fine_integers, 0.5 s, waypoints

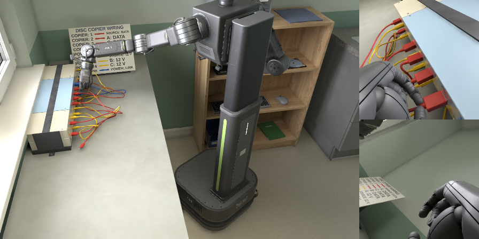R 335 -107 937, 83 27 -49, 37 40 84, 13, tips 14 21 90, 14 57 91, 6 37 62, -9 34 55, -18 32 51. L 511 548 880, 23 27 -93, 88 -47 8, 0, tips 12 -32 91, 16 -44 93, 6 -38 52, -8 -36 47, -18 -35 42. Base. Camera -881 1089 1783, 59 -52 -62, -66 -75 1
33456,-10681,93660,10571,19723,9485,1316,1435,2139,9042,1420,5725,9150,562,3703,6223,-871,3376,5517,-1825,3241,5050,51105,54759,88046,-25434,-15569,-5261,0,1202,-3165,9090,1573,-4376,9253,575,-3801,5224,-811,-3642,4661,-1825,-3511,4237,0,0,0

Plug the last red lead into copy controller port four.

33516,-10649,93628,10561,19726,9466,1337,1437,2137,9044,1408,5722,9151,562,3706,6230,-883,3382,5489,-1802,3237,5057,51601,55477,88130,-25459,-15517,-5295,26,1693,-4956,7915,1991,-2575,7806,574,-3806,5221,-821,-3613,4683,-1798,-3513,4239,17,-1,-1
